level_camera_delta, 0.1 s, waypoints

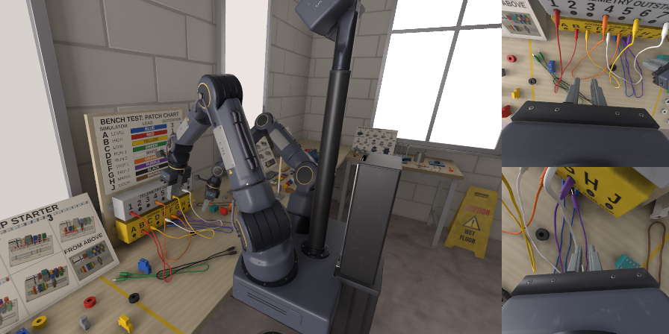R -214 604 1115, -34 94 -4, -13 0 99, 12. L -286 416 866, -23 96 14, 51 0 86, 21. Base. Camera 679, 1 32 95, 100 -4 0

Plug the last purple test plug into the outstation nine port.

R498512500500502500500 L500500499 B500500500
